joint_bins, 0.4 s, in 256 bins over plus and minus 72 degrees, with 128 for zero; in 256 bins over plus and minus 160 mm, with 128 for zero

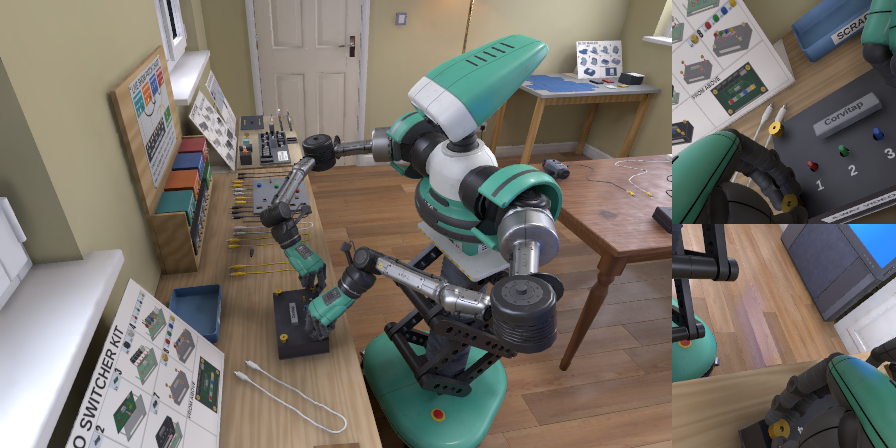R joints 89 36 -89 90 116 -71 -75, 456 -36 65, 0 0 -100, -53 85 0, 6, tips 9 37 123, 24 55 125, 6 61 126, -10 41 57, -22 41 52. L joints 98 54 -104 126 41 -69 83, 485 128 66, 1 0 -100, -100 3 -1, 7, tips 21 -36 124, 25 -60 126, 6 -57 124, -10 -41 57, -21 -41 52. Torso joints 190. Base. Camera 713 768 805, -31 -78 -54, -93 37 1

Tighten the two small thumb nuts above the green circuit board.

131 143 122 150 109 158 181 0 131 129 127 128 128 128 128 128 128 127 129 128 128 128 128 132 139 124 122 152 165 66 0 127 123 126 127 130 126 128 131 126 128 126 127 128 127 127 128 128 128 128
